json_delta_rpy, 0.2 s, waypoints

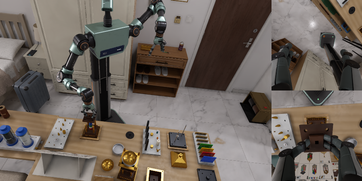R 373 -358 227, -1 0 -100, 65 76 -1, 35, tips 0 -26 145, 12 26 147, -12 26 147. L 314 326 581, 0 0 -100, 0 -100 0, 126, tips 0 75 145, 12 -74 147, -12 -74 147. Base. Camera 1280 -697 1377, -56 49 -67, 59 80 9

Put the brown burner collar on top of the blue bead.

{"right": {"position": {"x": 0.4, "y": -0.6, "z": -1.8}, "grip": 0.16, "thumb": {"thumb_x": 0.0, "thumb_y": 15.4, "thumb_z": -5.3}, "index": {"index_x": 0.0, "index_y": -12.8, "index_z": -3.2}, "middle": {"middle_x": 0.0, "middle_y": -13.9, "middle_z": -4.0}}, "left": {"position": {"x": -0.4, "y": -0.2, "z": 0.2}, "rotation": {"roll": 0.0, "pitch": -0.1, "yaw": 0.0}}, "base": {"forward": 0.0, "left": -0.1, "turn_left": 0.0}}
